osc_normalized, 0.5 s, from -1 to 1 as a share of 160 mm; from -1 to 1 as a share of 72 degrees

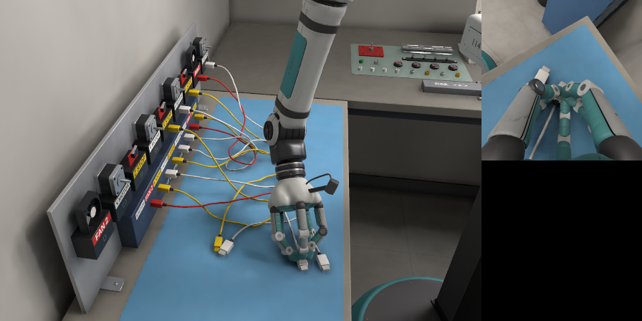R 530 124 20, 0 74 -67, 95 -21 -23, 8, tips 0 -9 143, 8 -2 141, 6 9 143, -3 16 143, -12 -11 144. Camera 723 708 688, -10 -80 -59, -99 14 -1

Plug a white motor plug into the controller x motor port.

[0.000, 0.000, 0.097, 0.000, 0.000, 0.000, 0.94, 0.000, 0.010, -0.005, -0.015, 0.008, -0.016, -0.009, -0.020, -0.022, 0.007, -0.011, -0.013, 0.010, 0.012, -0.013]
